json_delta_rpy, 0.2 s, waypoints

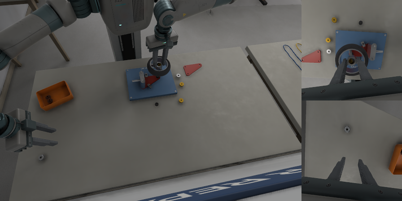R 601 -511 878, -1 23 -97, -100 0 1, 46. L 433 36 916, 0 -1 -100, 0 -100 1, 34. Base. Camera 896 -216 1508, -42 20 -88, 38 92 2

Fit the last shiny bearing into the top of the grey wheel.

{"right": {"position": {"x": 31.7, "y": -92.0, "z": -44.3}, "rotation": {"roll": -11.0, "pitch": -0.3, "yaw": 0.0}}, "left": {"position": {"x": -0.4, "y": 0.7, "z": 2.8}, "grip": 0.00}, "base": {"forward": 0.0, "left": 0.6, "turn_left": 0.0}}
